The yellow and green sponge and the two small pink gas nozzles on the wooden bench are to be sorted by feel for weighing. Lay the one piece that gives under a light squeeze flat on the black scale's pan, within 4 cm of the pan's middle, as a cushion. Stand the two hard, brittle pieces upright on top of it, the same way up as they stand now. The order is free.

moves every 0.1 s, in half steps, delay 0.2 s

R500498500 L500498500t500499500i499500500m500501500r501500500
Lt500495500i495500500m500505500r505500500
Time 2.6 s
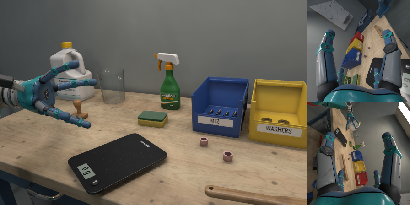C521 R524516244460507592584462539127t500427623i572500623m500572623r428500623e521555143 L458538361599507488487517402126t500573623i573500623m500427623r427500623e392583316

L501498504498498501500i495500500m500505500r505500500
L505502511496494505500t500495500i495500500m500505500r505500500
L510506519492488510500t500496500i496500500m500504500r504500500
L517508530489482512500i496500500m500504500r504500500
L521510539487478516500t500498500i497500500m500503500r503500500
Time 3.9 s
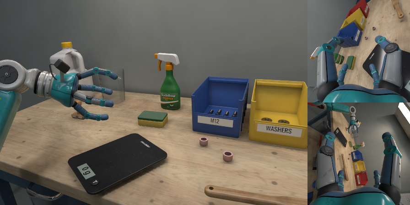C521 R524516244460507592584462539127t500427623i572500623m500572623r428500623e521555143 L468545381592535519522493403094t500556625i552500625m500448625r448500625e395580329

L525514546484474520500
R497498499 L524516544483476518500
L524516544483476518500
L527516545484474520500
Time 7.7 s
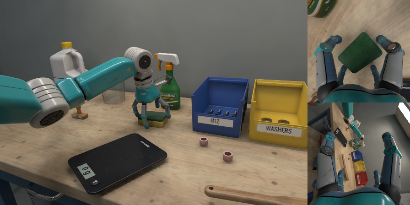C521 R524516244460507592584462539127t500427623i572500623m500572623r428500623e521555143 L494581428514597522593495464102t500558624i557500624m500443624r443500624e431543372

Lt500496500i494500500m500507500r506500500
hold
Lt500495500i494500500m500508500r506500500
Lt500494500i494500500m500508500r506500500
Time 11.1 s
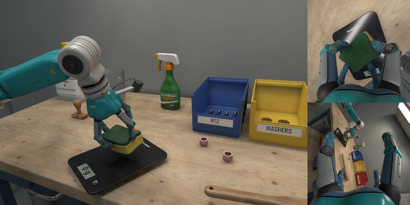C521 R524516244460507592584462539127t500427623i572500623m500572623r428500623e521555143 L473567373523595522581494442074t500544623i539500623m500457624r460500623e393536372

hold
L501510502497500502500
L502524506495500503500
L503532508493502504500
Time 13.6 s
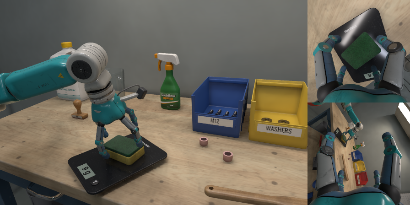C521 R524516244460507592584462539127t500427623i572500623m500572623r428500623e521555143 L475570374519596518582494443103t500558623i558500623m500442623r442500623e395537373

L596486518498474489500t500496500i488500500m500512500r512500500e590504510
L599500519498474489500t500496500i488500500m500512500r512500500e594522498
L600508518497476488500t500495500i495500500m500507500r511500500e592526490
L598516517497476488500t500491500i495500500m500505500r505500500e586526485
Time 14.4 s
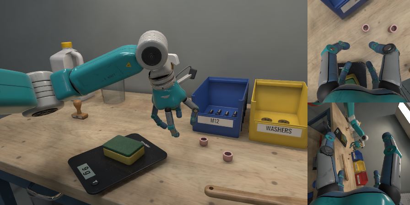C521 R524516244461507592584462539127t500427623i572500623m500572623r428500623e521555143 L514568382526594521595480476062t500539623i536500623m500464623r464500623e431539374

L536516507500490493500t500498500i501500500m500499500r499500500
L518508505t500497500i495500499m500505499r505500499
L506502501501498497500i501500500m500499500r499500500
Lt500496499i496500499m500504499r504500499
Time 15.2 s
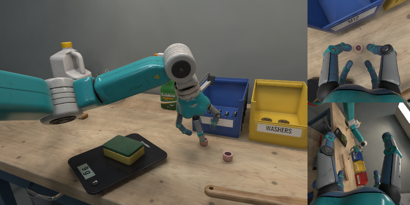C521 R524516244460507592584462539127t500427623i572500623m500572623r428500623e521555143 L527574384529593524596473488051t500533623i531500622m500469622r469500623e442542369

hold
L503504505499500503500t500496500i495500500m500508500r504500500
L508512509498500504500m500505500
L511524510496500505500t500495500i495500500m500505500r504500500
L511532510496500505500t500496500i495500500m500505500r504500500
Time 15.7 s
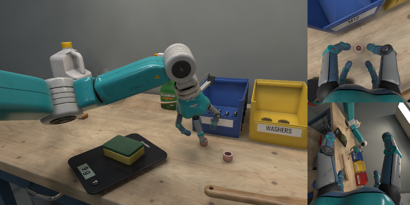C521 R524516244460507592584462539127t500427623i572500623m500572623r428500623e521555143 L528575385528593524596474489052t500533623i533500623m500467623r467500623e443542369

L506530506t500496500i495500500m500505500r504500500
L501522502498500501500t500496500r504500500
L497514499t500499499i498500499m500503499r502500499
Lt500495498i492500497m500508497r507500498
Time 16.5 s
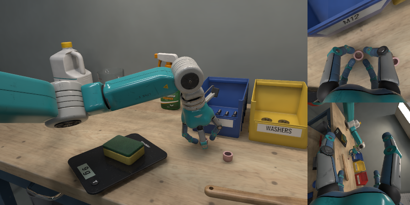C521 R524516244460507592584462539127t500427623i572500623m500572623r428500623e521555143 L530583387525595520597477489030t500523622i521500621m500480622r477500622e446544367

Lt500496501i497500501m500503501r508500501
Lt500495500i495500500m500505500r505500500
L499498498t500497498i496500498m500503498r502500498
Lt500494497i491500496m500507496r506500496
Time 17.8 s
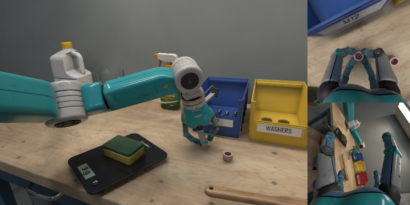C521 R524516244460507592584462539127t500427623i572500623m500572623r428500623e521555143 L530583387525595520597477489021t500517623i517500623m500483623r483500623e446544367

L489420498500494500500e502476511
L474410493500492500500
L445422489500490500500
L417444483500488500500e431476533
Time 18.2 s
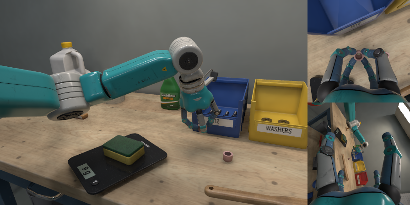C521 R524517244460507592584462539127t500427623i572500623m500572623r428500623e521555143 L528569387524595521597477493021t500517623i517500623m500483623r483500623e446539369

L400470482500488500500t500495498i492500497m501506498r506500498e407468537
L393490479500490500500t500494497m501507497r507500497e394468531
L389500477498490501500i491501496m501507497
L391502476498490501500m501507497
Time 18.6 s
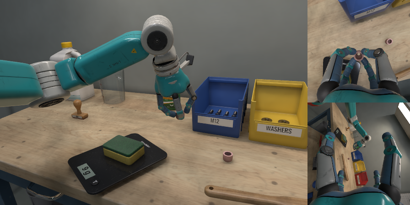C521 R524516244460507592584462539127t500427623i572500623m500572623r428500623e521555143 L510559383523594524597477500021t500517623i517500623m500483623r483500623e433533375

L392502478498490501500t500494498m501507497
L395502478498488501500m501507497e397484496
L401500481498490501500e409488488
L414500482498492501500e418494484
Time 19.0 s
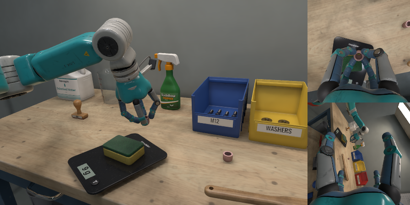C521 R524516244460507592584462539127t500427623i572500623m500572623r428500623e521555143 L487560378521594526597477508021t500517623i517500623m500483623r483500623e410529378

L434500486500492500500e439500483
L453500490
L473498496t500495498i493501497m501506498r506501498
L487498499499498503500t500496498i494501497m501505498r504501498e488486500
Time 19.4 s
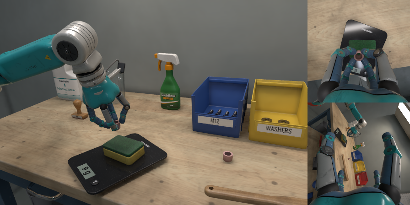C521 R524516244460507592584462539127t500427623i572500623m500572623r428500623e521555143 L471560375519594527596476513021t500517623i517500623m500483623r483500623e392527375

Li494501498m501505498e495484503
Li494501498m501505498r505501498
Li494501498m501505498r505501498
hold
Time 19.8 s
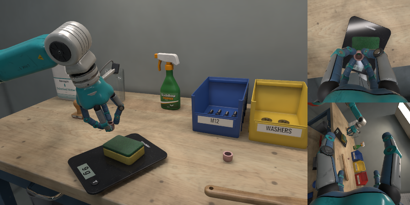C521 R524516244460507592584462539127t500427623i572500623m500572623r428500623e521555143 L468560374518595527596477515021t500517623i517500623m500483623r483500623e389526374

L500500500
L505506504
L509514511
L512526514499502498500
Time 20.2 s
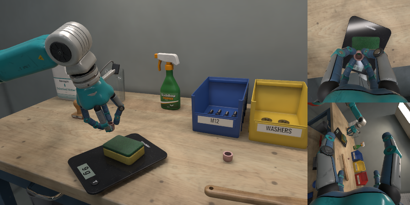C521 R524516244460507592584462539127t500427623i572500623m500572623r428500623e520555143 L468561375518595527596477515021t500517623i517500623m500483623r483500623e389526374

L512534511
L506534506
L501526502500500500500
L497514499
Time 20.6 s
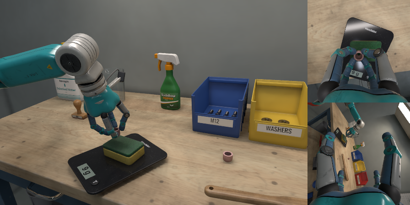C521 R524516244460507592584462539127t500427623i572500623m500572623r428500623e521555143 L470567377519595526596477514021t500517623i517500623m500483623r483500623e390528374

L497506499t500497499i495501498m501504499r503501499
Lt500499500i498500500m500501500r501500500
L500498500t500501500i501500500m500499500r499500500
Lt500502500i502500500m500498500r498500500
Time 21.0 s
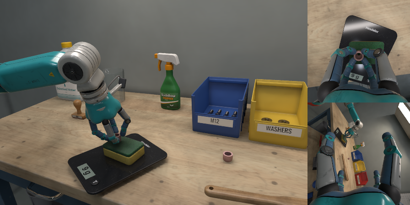C521 R524516244460507592584462539127t500427623i572500623m500572623r428500623e521555143 L470571377519595526596477514021t500517623i517500623m500483623r483500623e389530373

Lt500503500i503500500m500497500r497500500
Lt500504500i505500500m500495500r495500500
Lt500504500
hold
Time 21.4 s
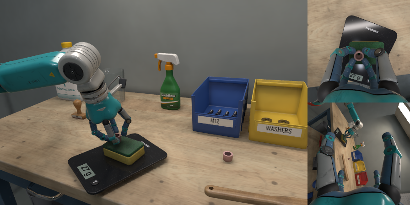C521 R524516244460507592584462539127t500427623i572500623m500572623r428500623e521555143 L470571377519595526596477514025t500519623i519500623m500481623r481500623e390530373

hold
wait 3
L499492498
L500484500
L502466499
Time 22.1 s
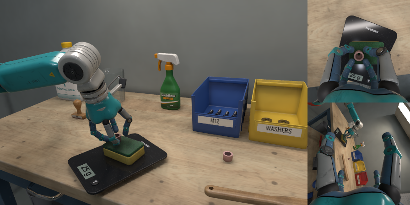C521 R524516244460507592584462539127t500427623i572500623m500572623r428500623e521555143 L470570377519595526596477514033t500523624i523500624m500477623r477500623e390530373

L509450499500502500500t500503500i503500500m500497500r497500500
L541448493500508500500
L573456488502512499500m500497500
L594472483502514499500
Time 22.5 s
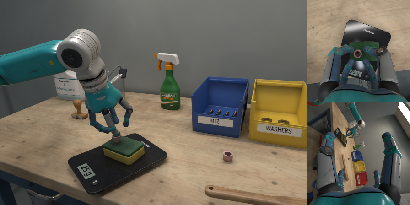C521 R524516244460507592584462539127t500427623i572500623m500572623r428500623e521555143 L472563377519595526597477513036t500525624i524500624m500476623r475500623e391527375

L602488481502514499500
L604498480501516497500
L605504481502516496500
L605512481502516496500
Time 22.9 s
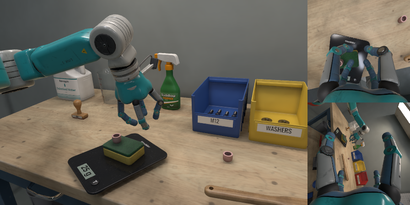C521 R524516244461507592584462539127t500427623i572500623m500572623r428500623e520555143 L493558373522594525597477502040t500526624i526500624m500473623r474500623e411525379

L602522481502516496500
L598532481502516496500e582534472
L592538483502514496500
L583540484502514499500
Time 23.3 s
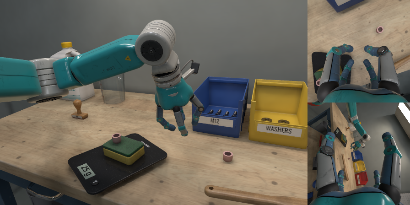C521 R524517244461507592584462539127t500427623i572500623m500572623r428500623e520555143 L516563369526594523596475490040t500526624i526500624m500473623r474500623e433531376

L571536487502512499500
L553528489502508496500
L538520492502506496500
L521510496
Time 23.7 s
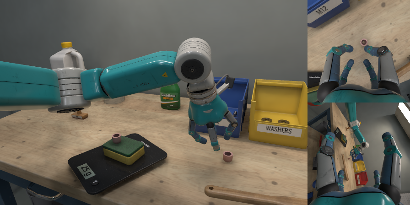C521 R524516244461507592584462539127t500427623i572500623m500572623r428500623e521555143 L534572366529593521595475481040t500526624i526500624m500473623r474500623e448536370

L509502499499502498500
hold
hold
hold
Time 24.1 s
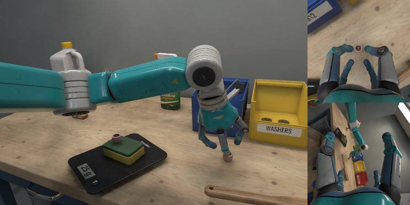C521 R524516244460507592584462539127t500427623i572500623m500572623r428500623e521555143 L539574365531593521594474478040t500526624i526500624m500473623r474500623e452537367

hold
hold
L497496499
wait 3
L502504503499500503500t500497499i496500499m500504499r503500499
L507512507t500493497i490500496m500509497r508500497
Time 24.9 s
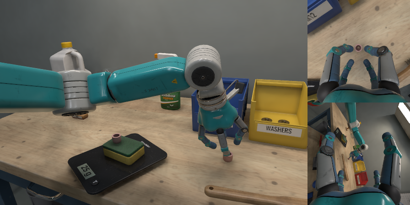C521 R524516244460507592584462539127t500427623i572500623m500572623r428500623e521555143 L538574365531593520594474479040t500526624i526500624m500473623r474500623e452537367

L511522510498500504500t500498499i497500499m500503499r502500499
L511530510497500507500t500496499i494500498m500506498r506500498
L506530506t500502502i504500502m500497502r497500502
L501524502
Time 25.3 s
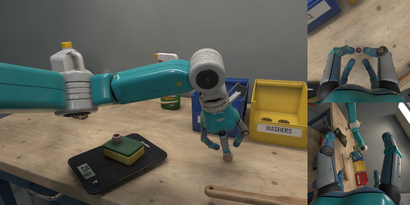C521 R524516244460507592584462539127t500427623i572500623m500572623r428500623e521555143 L540577367529594519595476479030t500522622i520500621m500479622r478500621e454538366

L498514501t500503501
L499506498
Lm500499500
hold
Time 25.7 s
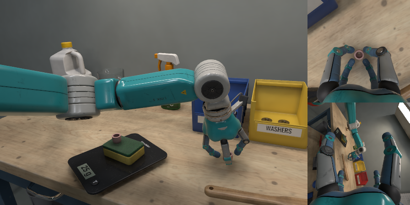C521 R524516244460507592584462539127t500427623i572500623m500572623r428500623e521555143 L541583368527595519595477479034t500524623i523500623m500477623r476500623e455539365

Lt500496500i495500500m500505500r504500500
Lt500489500r511500500
Lt500492500i494500500m500506500r506500500
Lt500495500i494500500m500506500r506500500
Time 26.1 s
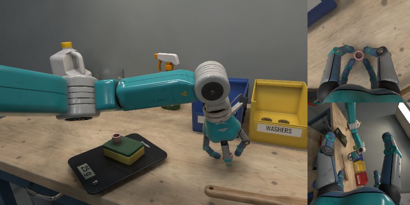C521 R524516244460507592584462539127t500427623i572500623m500572623r428500623e521555143 L541583368527594519595477479034t500524623i523500623m500477623r476500623e455540365

Li494500500m500506500r504500500
Lt500496499i495500498m500505498r505500498
Lt500494497i493500496m500507496r508500496
Lt500495497i494500496m500506496r506500496
Lr505500498
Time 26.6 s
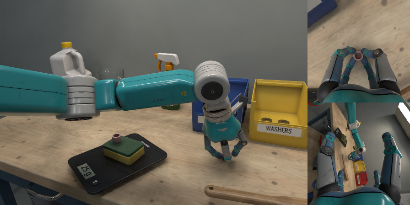C521 R524516244460507592584462539127t500427623i572500623m500572623r428500623e521555143 L541583368527594519595477479021t500516624i518500624m500482624r484500624e455540365

Lt500496498
Li495500498
hold
L497492499
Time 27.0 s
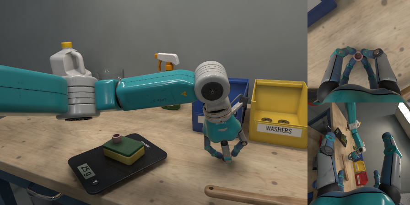C521 R524516244460507592584462539127t500427623i572500623m500572623r428500623e521555143 L541583368527594519595477479020t500516623i518500623m500482623r484500623e455540365

L497484499
L498462501
L498440501500498500500
L490418499500492500500
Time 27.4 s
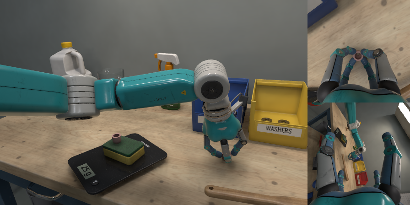C521 R524516244460507592584462539127t500427623i572500623m500572623r428500623e521555143 L541582367527595519595477479020t500516623i518500623m500482623r484500623e455539365

L475408498500488500500e497472514
L445420500500486500500
L416444500498484501500
L398468502498484501500t500495498i493501497m500507497r506501497
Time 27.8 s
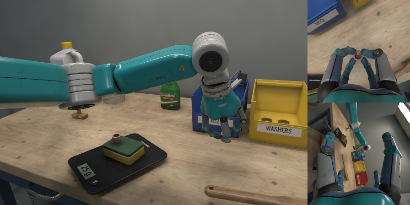C521 R524517244460507592584462539127t500427623i572500623m500572623r428500623e521555143 L538566368526594520596477484020t500516623i518500623m500482623r484500623e455533367

L390488500500484500500i493501497r507501497e407480540
L387498500500484500500i492501496m500508496r508501496e397474536
L387502500498486501500i492501497r507501497e399480525
L388502501498486501500t500494498i492501497m500508497r507501497
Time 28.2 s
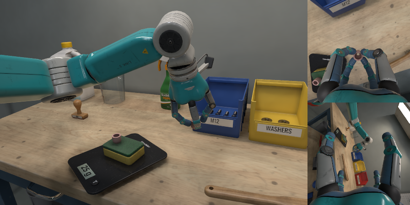C521 R524517244460507592584462539127t500427623i572500623m500572623r428500623e521555143 L518558368524594523597477495020t500515623i518500623m500482623r485500623e439530375

L392502499498484501500i493501497r507501497
L399500499498486501500
L411500499498488501500
L431498500498490501500t500496497i494501497m500507497r506501497
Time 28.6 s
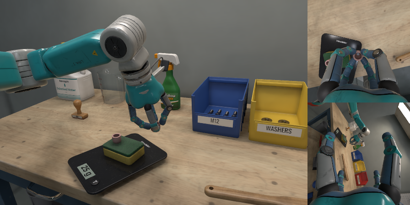C521 R524516244460507592584462539127t500427623i572500623m500572623r428500623e521555143 L494559368521594525597477506020t500515623i517500623m500482623r485500623e417524379

L452498500t500496498i495501498m500505498r505501498
L474498500501496502500i495501498r505501498e476492497
L486498500i495501498r505501498
Li495501498r505501498
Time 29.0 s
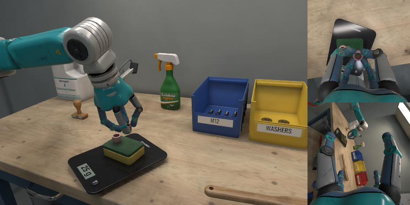C521 R524516244460507592584462539127t500427623i572500623m500572623r428500623e521555143 L480559368519595526596477513020t500515623i518500623m500482623r485500623e401516379

hold
hold
L504508507499500498500
L509518513
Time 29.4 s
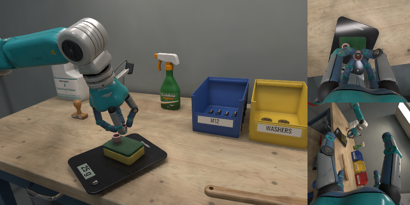C521 R524516244460507592584462539127t500427623i572500623m500572623r428500623e520555143 L477559368518595527596477514020t500515623i518500623m500482623r484500623e400516379

L509530513501500497500
L508536512499500496500
L504534507
L499528503
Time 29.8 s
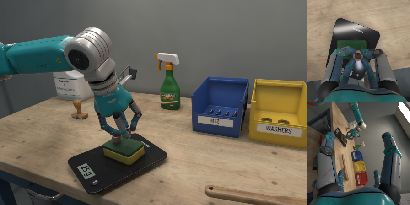C521 R524516244460507592584462539127t500427623i572500623m500572623r428500623e520555143 L479563370519594527596476514020t500515623i518500623m500482623r484500623e400519378

L500516500
L499506498
hold
hold
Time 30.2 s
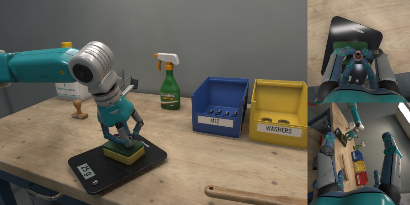C521 R524516244460507592584462539127t500427623i572500623m500572623r428500623e520555143 L479570371521594526596475514020t500515623i518500623m500482623r484500623e399522378

Li495501498r505501498
Li495501498r505501498
Lt500497498i496501498m500504498r504501498
Lt500499499i499500499m500501499r501500499
L498498501t500501500i501500500m500499500r499500500
Lt500502500i502500500m500498500r498500500
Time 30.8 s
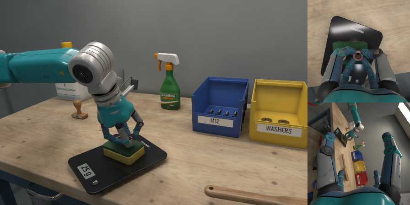C521 R524516244460507592584462539127t500427623i572500623m500572623r428500623e520555143 L479570371521594526596475514020t500515623i518500623m500482623r484500623e399523378

Lt500503500i503500500m500497500r497500500
Lt500504500i504500500m500496500r496500500
Lt500506500i504500500m500496500r494500500
Lt500505500
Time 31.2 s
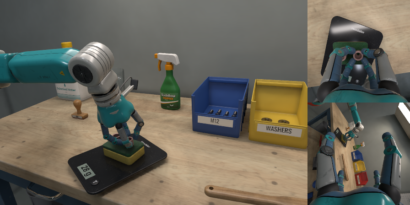C521 R524516244460507592584462539127t500427623i572500623m500572623r428500623e520555143 L479570371521594526596475514024t500518623i520500623m500480623r482500623e399523378

Li502500500r496500500
hold
hold
L499494498
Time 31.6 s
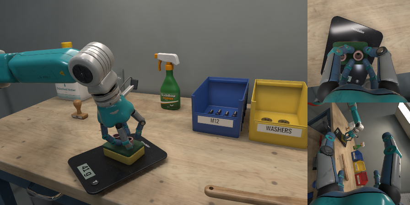C521 R524516244460507592584462539127t500427623i572500623m500572623r428500623e520555143 L479570371521594526596475514034t500524623i523500623m500476623r477500623e399523378

L499488498t500505500i505500500m500496500r496500500
L500472500t500513500i513500500m500487500r487500500
L499454498t500515500i515500500m500485500r485500500
L494432494
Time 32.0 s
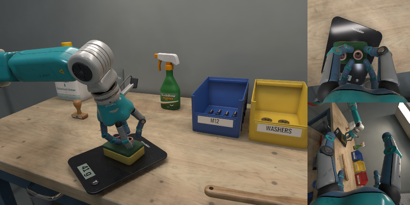C521 R524516244460507592584462539127t500427623i572500623m500572623r428500623e520555143 L479569371521594526596475514039t500526623i526500623m500474623r474500623e399522378

L488418489
L480412480e498456501
L474416474e493464500
L474430474
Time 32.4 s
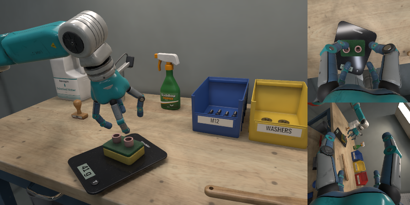C521 R524516244460507592584462539127t500427623i572500623m500572623r428500623e520555143 L478554369521594526596475514065t500539623i539500623m500461623r461500623e399514379

L477446479e491466497
L485468488e492466496
L493484493e495474496
L498492497e499488498
